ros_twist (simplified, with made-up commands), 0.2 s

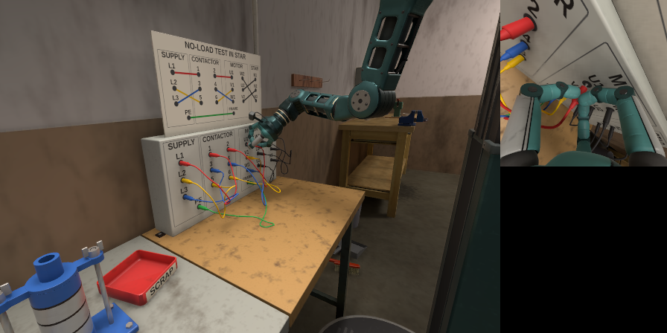R 566 -75 217, 81 -3 -58, 18 -93 31, 3, tips 0 -15 138, 1 0 129, -12 7 136. Base. Camera 47 667 381, 56 -79 -27, -82 -57 -4

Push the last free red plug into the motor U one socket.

twist: {linear: {x: 0.005, y: -0.006, z: 0.008}, angular: {x: 0.00, y: -0.05, z: 0.01}}
gripper: {position: 0.005}
thumb: {thumb_x: 0.000, thumb_y: -0.035, thumb_z: 0.028}
index: {index_x: 0.010, index_y: 0.002, index_z: -0.007}
middle: {middle_x: -0.042, middle_y: 0.030, middle_z: 0.033}
cmd_vel: {linear: {x: 0.000, y: 0.000}, angular: {z: 0.00}}
